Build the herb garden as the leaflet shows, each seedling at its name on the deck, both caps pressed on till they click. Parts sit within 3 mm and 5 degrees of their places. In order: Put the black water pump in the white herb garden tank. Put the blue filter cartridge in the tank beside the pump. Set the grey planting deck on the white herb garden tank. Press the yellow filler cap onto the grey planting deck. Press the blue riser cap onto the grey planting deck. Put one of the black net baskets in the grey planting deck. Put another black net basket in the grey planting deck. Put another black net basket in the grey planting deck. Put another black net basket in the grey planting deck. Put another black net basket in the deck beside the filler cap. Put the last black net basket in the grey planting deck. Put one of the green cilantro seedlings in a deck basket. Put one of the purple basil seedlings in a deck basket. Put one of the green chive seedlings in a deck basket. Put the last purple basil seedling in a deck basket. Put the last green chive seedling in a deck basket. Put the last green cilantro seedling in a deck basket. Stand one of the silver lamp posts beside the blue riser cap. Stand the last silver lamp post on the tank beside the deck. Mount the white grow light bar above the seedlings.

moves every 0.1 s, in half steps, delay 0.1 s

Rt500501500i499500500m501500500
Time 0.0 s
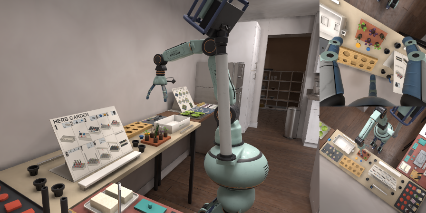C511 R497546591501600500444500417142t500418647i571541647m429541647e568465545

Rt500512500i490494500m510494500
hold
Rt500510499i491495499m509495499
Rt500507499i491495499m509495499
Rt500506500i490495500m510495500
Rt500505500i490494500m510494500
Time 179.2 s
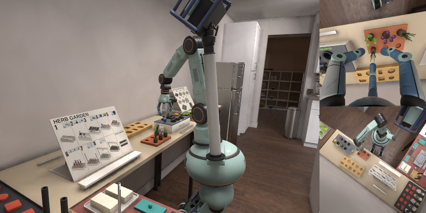C511 R505578602501600501407501464044t500471647i526515646m474515646e543464544

R450522394
R451528402
R464534427
R477534454
R488522479
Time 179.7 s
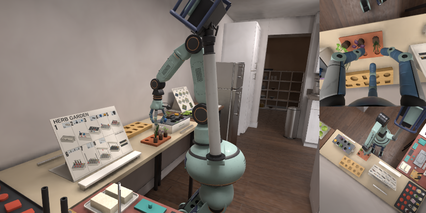C511 R494585577501600501406501465044t500471647i526515646m474515646e544463539

R494508494
hold
hold
hold
R500526500
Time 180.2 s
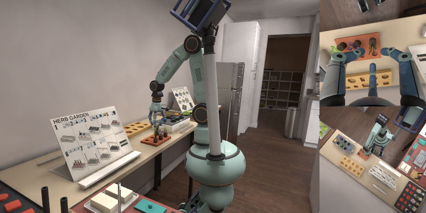C511 R493587576500600500406500465044t500471647i526515646m474515646e543463540

R502556500
R500574500
R500582500
R500574500
R500560500
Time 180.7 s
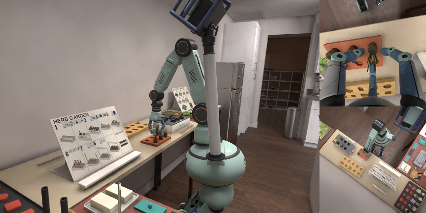C511 R493604576501600500406500465044t500471647i526515646m474515646e532467547

R500532500
hold
hold
R500500500
Rt500506500i495497500m505497500
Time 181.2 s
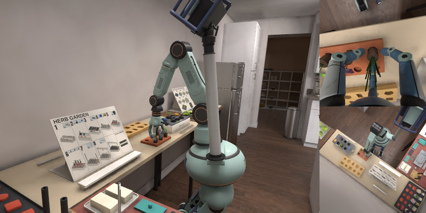C511 R493610576500600500406500465044t500471647i526515646m474515646e525470551

Rt500502500i498499500m501499500
Rt500505498i494497498m506496498
Rt500505500i496498500m504498500
Rt500504501
Rt500503501i498499501m502499501
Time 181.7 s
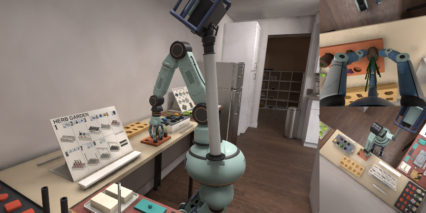C511 R493610576500600500406500465031t500477646i520512646m480512646e525471552

Rt500503500i496498500m503498500
Rt500503499i496498499m503498499
R500496500t500505498i495497498m505497498
R500476500
R500452500i495497498m505497498
R502422506500506500500m505497498
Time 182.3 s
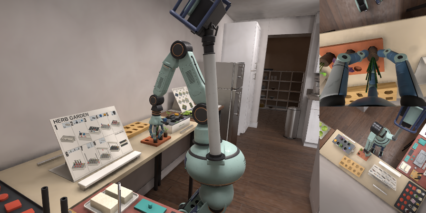C511 R493608576500600500406500465026t500480646i518511646m482511646e527469550

R503396514500514500500
R505388535500518500500
R510392557498520500500
R516412581498520498500
R520430602500520498500
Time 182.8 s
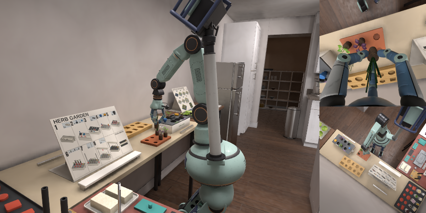C511 R494582583499600500403499477025t500480646i518511646m482511646e544463540

R527452612500522498500
R533466619500522498500
R537476623502522498500
R538484625502522500500
R541490623502522500500
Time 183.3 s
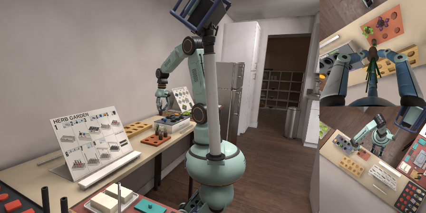C511 R502568613500600499400500496025t500480646i518511646m482511646e541465548

R542492626502524498500
R542494628502524498500
R541496623502524500500
R541498621502526500500
R541500623502526498500
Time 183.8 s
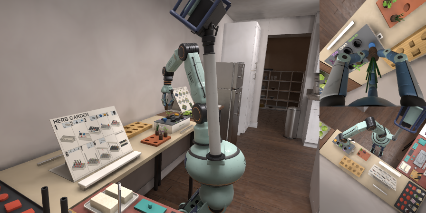C511 R512566646500600499402500518025t500480646i518511646m482511646e538472569

R540506625502526498500
R540510625502528500500
R537520621502528500500
R535534617502528500500
R528558600502528500500
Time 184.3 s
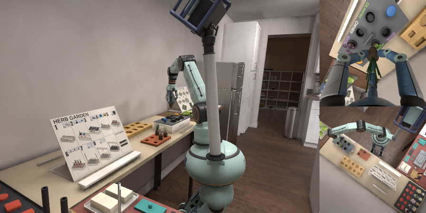C511 R523567679500600499409500542025t500480646i518511646m482511646e539489596

R520576580502528500500
R510576547502522500500
R504564520502516500500
R500538506
hold
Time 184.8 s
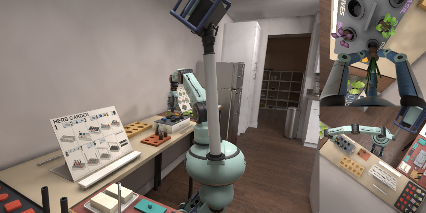C511 R528584697500600499421501561025t500480646i518511646m482511646e541510612

hold
R500500500
hold
hold
R502524498500502502500
R502548498500502504500
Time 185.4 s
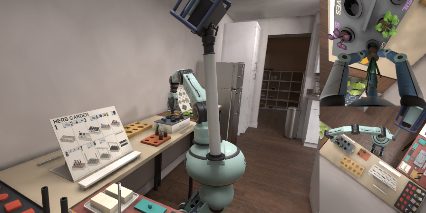C511 R528586697500600500421500562025t500480646i518511646m482511646e541510613

R502554500500500504500
R502548500
R500530500
hold
R500500500
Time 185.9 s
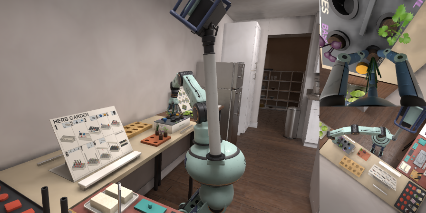C511 R528598697498600500422499562025t500480646i518511646m482511646e541513614

hold
Rt500503499i496497498m504498498
Rt500501500i499499500m501499500
Rt500499500i501501500m499501500
Rt500497500i503502500m497502500
Rt500495500i504503500m496503500
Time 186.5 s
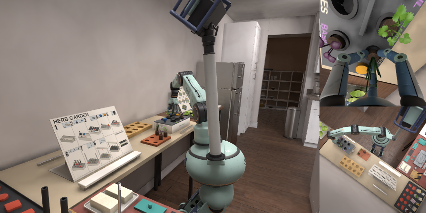C511 R528598697498600500422499562027t500479647i519511647m481511646e541513614

Rt500491500i507504500m493504500
Rt500493500i505503500m495503500
hold
hold
hold
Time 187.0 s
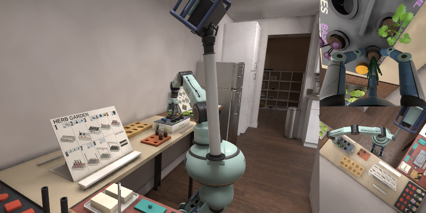C511 R528598697498600500422498562044t500470647i525515647m475515646e541513614

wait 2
R500486500t500489500i510505500m490505500
R500470500
R502456498
R502442498500502500500
R500414496500514500500
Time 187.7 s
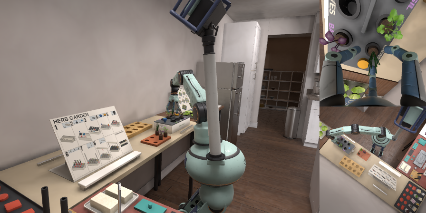C511 R528590697498600500422498562065t500460647i535520647m465520646e542511613

R497390490498526500500
R485390461498534500500
R473410432498536500500
R465454403498534498500
R463490385498534498500
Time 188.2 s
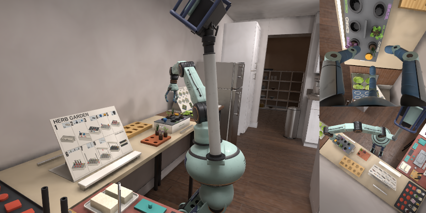C511 R524565686498600500441499581066t500459647i535520647m465520646e541497603

R463512377498532500500
R466518375498530500500
R467520377498528500500
R468520373498528500500
R470518375498526500500
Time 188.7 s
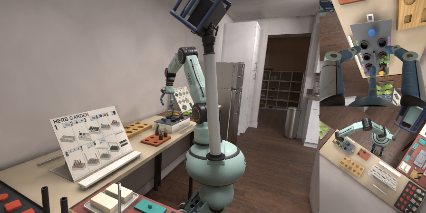C511 R515569652499600501468499595066t500459647i535520647m465520646e538476577

R471516375498524500500
R472516373496524500500
R471516375496524500500
R473520376498524500500
R473522378498524500500
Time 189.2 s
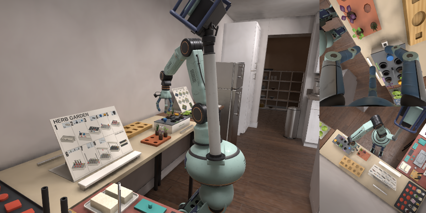C511 R507574618500600501491499600066t500459647i535520647m465520646e540466553

R475532382496522500500
R478542396496520502500
R485550429498516502500
R491552461498512500500
R495534486498506500500
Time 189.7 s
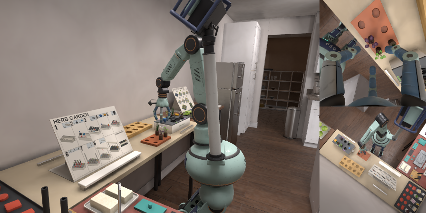C511 R502584591500600501509499600066t500459647i535520647m465520646e544463541

hold
hold
hold
hold
hold
hold
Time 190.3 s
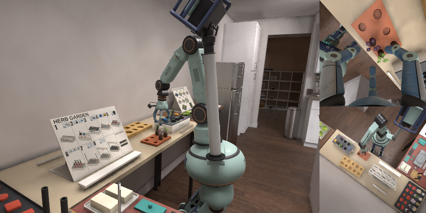C511 R501587590500600500511500599066t500459647i535520647m465520646e542464543

R500528500
R500556500
R500574500
R500582500
R500574500
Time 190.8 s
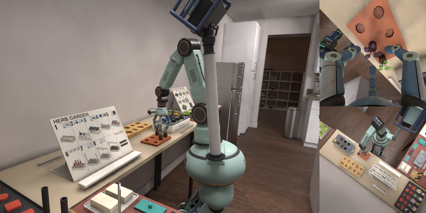C511 R501600590500600500511500599066t500459647i535520647m465520646e536466549

R500560500
R500532500
hold
hold
hold
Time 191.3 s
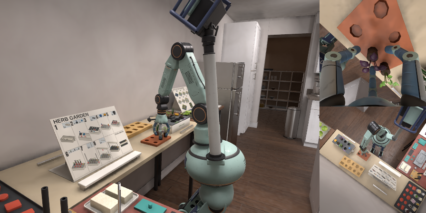C511 R501610590500600500511500599066t500459647i535520647m465520646e527471558

Rt500506500i495497500m505497500
Rt500512500i489494500m510494500
Rt500512500m510494500
Rt500512500i489494500m510494500
Rt500511500i489494500m510494500
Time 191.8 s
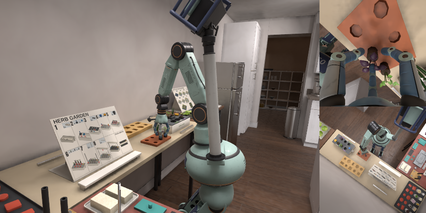C511 R501610590500600500511500599044t500471647i526515647m474515646e527471558

Rt500502499i497498499m503499499
Rt500505498i494496497m506497497
Rt500501500i498499500m501500500
Rt500505499i495497499m505497499
Ri495497499
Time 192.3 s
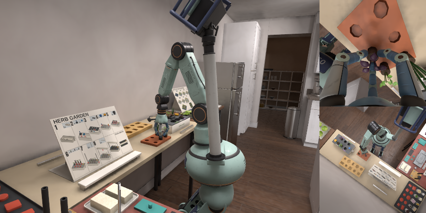C511 R501610590500600500511500599027t500479646i518510646m481511646e527471558

R500496500t500503499i496498498
R500478500m503498499
R502452500500502500500
R504422502500506500500
R509404509500510500500t500503499i496497499m504498499
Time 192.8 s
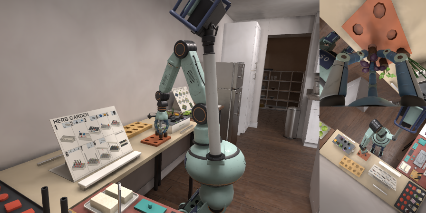C511 R502603590500600500512500599026t500479646i517510646m481511646e531469554

R522400522500512500500m504498498
R539404539500516500500
R560426557498518498500
R577446570498518498500
R586464575500520498500
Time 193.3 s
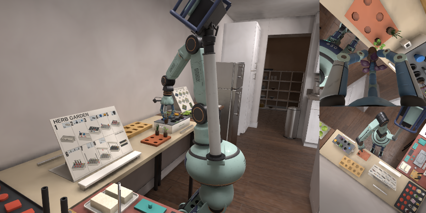C511 R512579600499600500526500597025t500479646i517510646m482510645e546463541

R593474573500522498500
R593480571500522498500
R595482570502522498500
R599484568500524498500
R596488562500524496500
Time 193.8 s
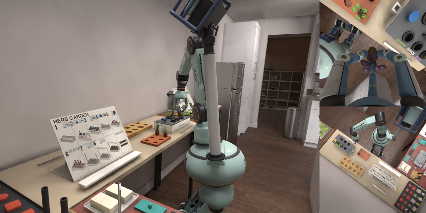C511 R537572619499600500545501589025t500479646i517510646m482510645e547463545

R580504550500522496500
R563518535500520498500
R535516519502512498500
R512506507
hold
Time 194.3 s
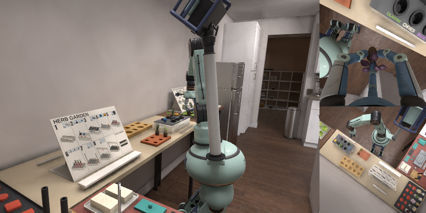C511 R553573629499600500559500581025t500479646i517510646m482510645e549465555

hold
B500500501
B502501507
B506503520
B511505535
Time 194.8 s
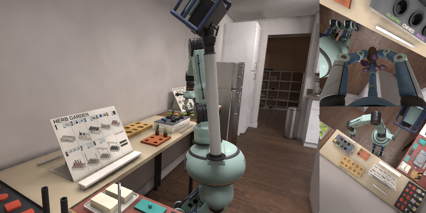C511 R552573629500600500558500582025t500479646i517510646m482510645e548465555

R496500500 B514506548
B517508558
B519509565
B521510571
B521510573
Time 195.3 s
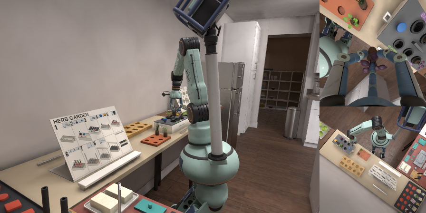C511 R522573624500600500539500592025t500479646i517510646m482510645e536465552

B521510571
Ri495497497m503498499 B519509565
B517508558
B514507548
B510505536
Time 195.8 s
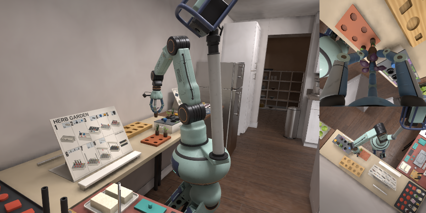C511 R489573611500600500515500599025t500479646i517510646m481510646e520465543

B506503522
hold
hold
hold
hold
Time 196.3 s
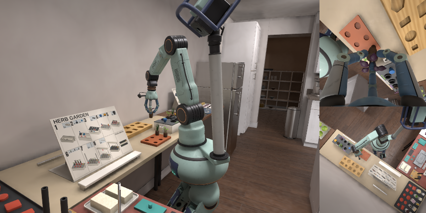C511 R483573606500600500510500600025t500479646i517510646m481510646e516465540

hold
R510496527500508500500
R524496556500516500500
R536502585500520500500
R544508604500524500500
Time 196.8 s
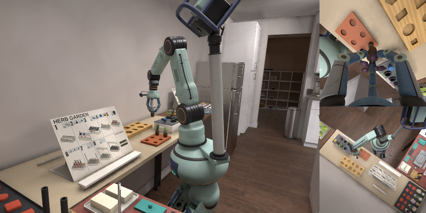C511 R486573615500600500518500598025t500479646i517510645m481510646e516466544

R548514612500526500500
R549518616502526500500i497497499m504498499
R549520616502526498500
R549522616502528498500
R546528612502526500500
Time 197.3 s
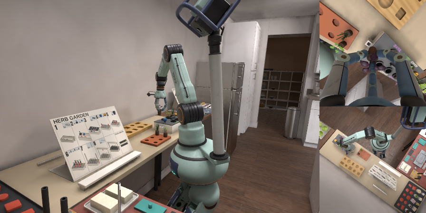C511 R500577646500600499541501591026t500479646i517509646m482510646e515474567

R542532602502524500500
R532536575502520500500
R520536550502516500500
R508522525502510498500
hold
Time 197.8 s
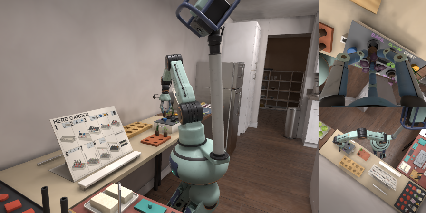C511 R508586666500600499558501582026t500479646i518509646m482510646e518487588

R498500500502500500500
hold
hold
R500524498502500500500
R498546498504500498500
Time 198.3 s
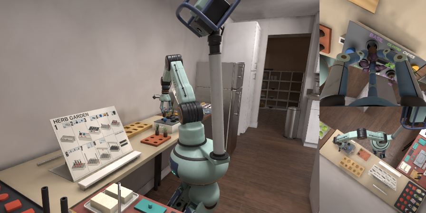C511 R508586667500600500558500581026t500479646i518509646m482510646e518487588

R498554500
R500548500
R500530500
hold
hold
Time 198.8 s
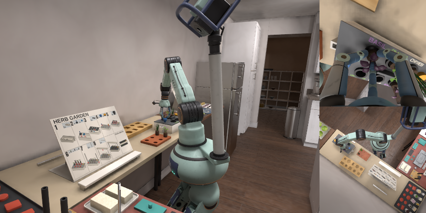C511 R508598667501600501558498581026t500479646i518509646m482510646e516490591

Ri495498498
Rt500503499i496498498
Rt500501500i499499500m501499500
Rt500499500i501500500m499501500
Rt500497500i503501500m497502500
